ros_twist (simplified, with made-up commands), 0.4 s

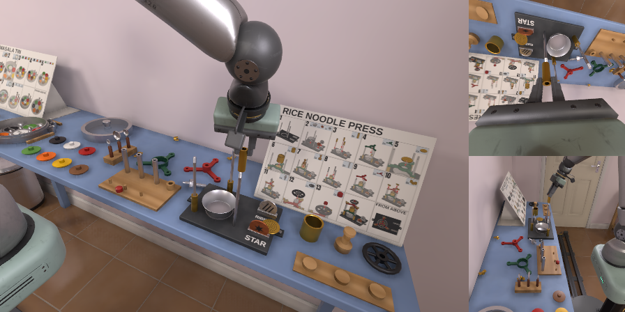R 373 -378 250, 44 13 -89, -28 96 0, 17. Base. Camera -41 -518 490, 80 31 -51, 41 -91 9

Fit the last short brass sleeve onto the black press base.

twist: {linear: {x: 0.001, y: 0.001, z: -0.022}, angular: {x: 0.01, y: -0.01, z: 0.00}}
gripper: {position: 0.000}
cmd_vel: {linear: {x: 0.000, y: 0.000}, angular: {z: 0.000}}
